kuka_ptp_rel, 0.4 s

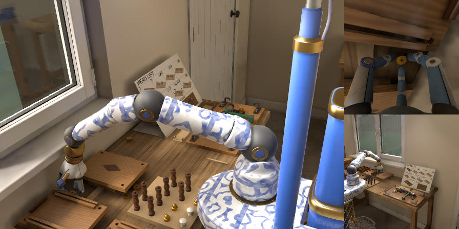R joints -21 63 -13 62 17 43 20, 699 164 23, 22 6 -97, 94 -27 20, 33, tips 0 -24 146, 21 12 147, -21 12 147. Torso joints 518. Base. Camera -152 901 893, 43 -77 -47, -89 -46 -5

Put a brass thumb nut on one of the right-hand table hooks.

PTP_REL {A1 -0.04, A2 -0.02, A3 0.00, A4 0.08, A5 0.00, A6 -0.07, A7 0.02}
GRIP(14.9)
SET_thumb({thumb_x 0.0, thumb_y 9.6, thumb_z -0.2})
SET_index({index_x -10.2, index_y -5.2, index_z -0.1})
SET_middle({middle_x 8.6, middle_y -4.9, middle_z -0.5})
